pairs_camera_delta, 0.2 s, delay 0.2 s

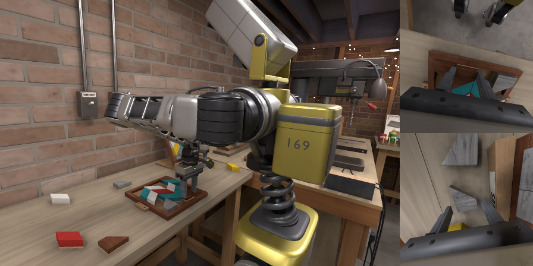R -9 173 1163, -4 98 20, -84 -14 52, 67. L -43 234 817, -4 98 20, -61 13 -78, 49. Base. Camera 439, 4 -98 -20

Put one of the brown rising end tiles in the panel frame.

R: position x=+0 y=+2 z=+0 rotation rx=+0.0 ry=-0.1 rz=+0.5 grip=-22 | L: position x=+1 y=+5 z=+1 rotation rx=+0.5 ry=+0.0 rz=+0.0 grip=+15 | base forward=+0 left=+0 turn_left=+0.0
